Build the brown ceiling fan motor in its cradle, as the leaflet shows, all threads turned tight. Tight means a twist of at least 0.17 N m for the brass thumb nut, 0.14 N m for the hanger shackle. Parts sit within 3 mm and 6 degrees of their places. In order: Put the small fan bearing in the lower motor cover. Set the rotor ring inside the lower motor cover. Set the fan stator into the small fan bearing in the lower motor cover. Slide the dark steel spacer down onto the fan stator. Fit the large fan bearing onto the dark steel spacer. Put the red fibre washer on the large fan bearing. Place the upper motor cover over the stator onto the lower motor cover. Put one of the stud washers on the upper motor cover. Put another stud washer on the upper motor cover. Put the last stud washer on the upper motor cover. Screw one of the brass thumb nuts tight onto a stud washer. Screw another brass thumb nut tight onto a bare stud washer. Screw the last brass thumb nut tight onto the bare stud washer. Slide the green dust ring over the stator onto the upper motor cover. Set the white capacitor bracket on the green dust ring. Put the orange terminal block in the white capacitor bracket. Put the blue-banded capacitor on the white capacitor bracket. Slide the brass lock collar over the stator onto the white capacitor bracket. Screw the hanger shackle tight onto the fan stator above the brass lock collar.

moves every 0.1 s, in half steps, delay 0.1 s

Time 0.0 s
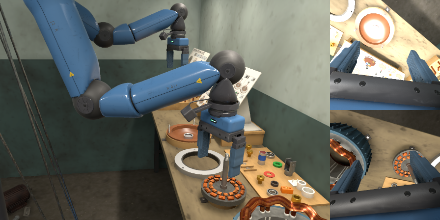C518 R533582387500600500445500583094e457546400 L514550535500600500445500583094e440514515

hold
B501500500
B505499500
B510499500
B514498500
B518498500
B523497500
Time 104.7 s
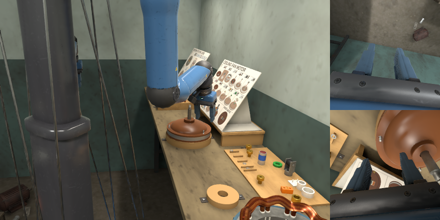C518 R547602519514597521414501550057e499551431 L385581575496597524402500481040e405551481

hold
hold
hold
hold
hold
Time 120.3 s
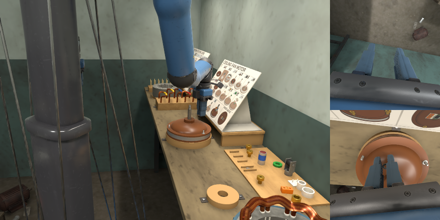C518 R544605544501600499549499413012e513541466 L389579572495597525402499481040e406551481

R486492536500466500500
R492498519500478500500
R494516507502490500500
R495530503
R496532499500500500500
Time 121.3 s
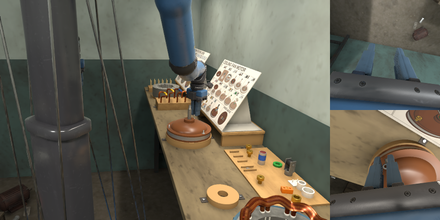C518 R540610556500600500572499431012e514533478 L389579572495597525402499481040e406551481

R499502494
R499504494
R499504494
R497506493
R497508493
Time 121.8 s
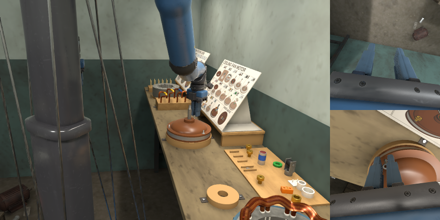C518 R541611556500600500572499430012e514533478 L389579572495597525402499481040e406551481

R497508493
R497506493
R497506493
R497506495
R497506495
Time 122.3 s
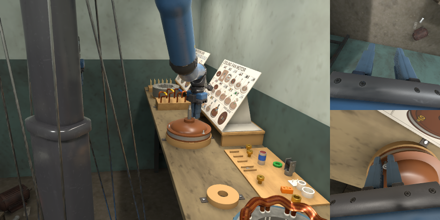C518 R541614556500600500572499430012e514533479 L389579572495597525402499481040e406551481

R497506493
R498506491
R497504493
R497504493
hold
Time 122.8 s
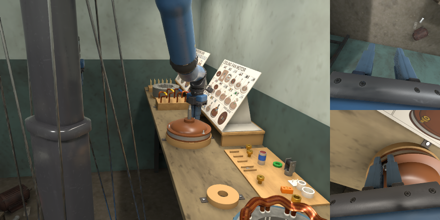C518 R541617556500600500572499430012e515532480 L389579572495597525402499481040e406551481

hold
hold
R497496493502500500510
R497496493502500500509
hold
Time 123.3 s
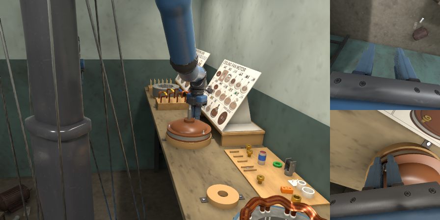C518 R541617556500600500572500430012e515532480 L389579572495597525402499481040e406551481

hold
hold
hold
R499488494
R499470496
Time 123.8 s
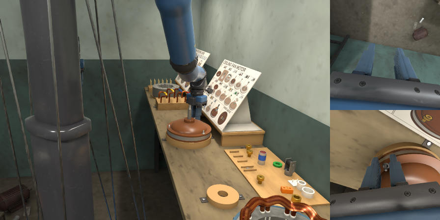C518 R540617555500600500572500430021e515532480 L389579572495597525402500481040e406551481

R502450492
R507440477
R515450452500506500533
R525472428500518500500
R536494404498524500500
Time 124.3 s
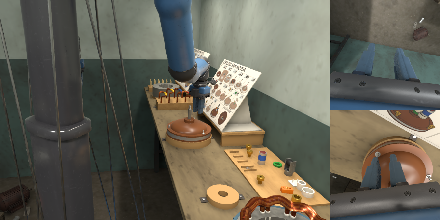C518 R543604549500600501569500428021e514538471 L389579572495597525402500481040e406551481

R545504385498526500500
R547508377500528500500
R547510375500528500500
R547510375498526500500
R545508377498526500500
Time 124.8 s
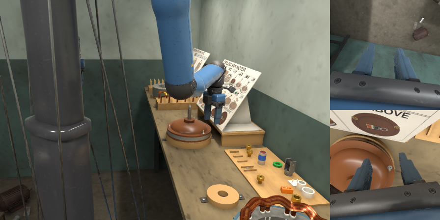C518 R556605517500600500548500412054e511548448 L389579572495597525402499481040e406551481

R545508377500526500500
R547510377500526500500
R546510379498526500500
R545508383498526500500
R537516400498522500500
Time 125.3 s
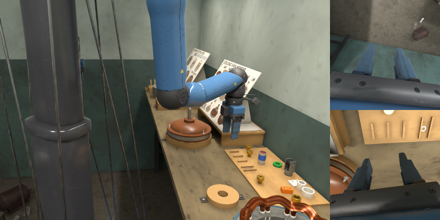C518 R568607484500600500525501403054e504551432 L389579572495597525402500481040e406551481

R527530426498516498500
R517548455498508498500
R509564478
R502564492
R500548498
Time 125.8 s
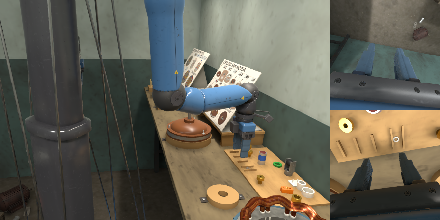C518 R574619470500600500515500401054e501551428 L389579572495597525402500481040e406551481

R498528498500502500500
R499512496
hold
R498500498
hold
hold
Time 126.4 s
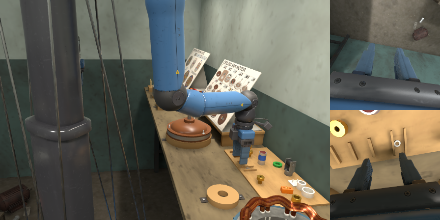C518 R574624470500600500514500401054e502551429 L389579572495597525402499481040e406551481

R498516498500498500500
R497528497
R497528497
R498522498
R502514498
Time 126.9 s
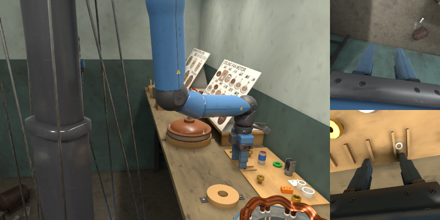C518 R573629470500600500515500401054e503551429 L389579572495597525402499481040e406551481

R508506500
R513502499
R515502499
R516504500
R515504499
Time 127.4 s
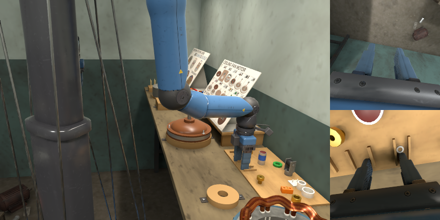C518 R576630470500600500515500401054e506551430 L389579572495597525402500481040e406551481

R515502499
R518502500
R516502502
R513504499
R513504499
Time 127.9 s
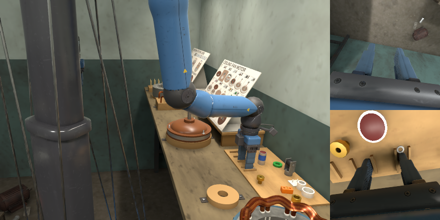C518 R580630471500600500515500401054e509550432 L389579572495597525402499481040e406551481

R515502499
R511500498
R502498498
R500498498
hold
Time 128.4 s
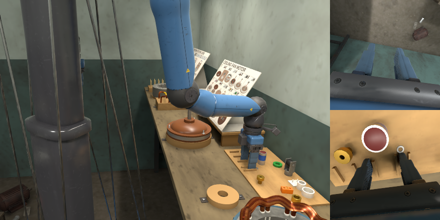C518 R583630471500600500515500401054e512550433 L389579572495597525402499481040e406551481

hold
hold
hold
hold
R498482498
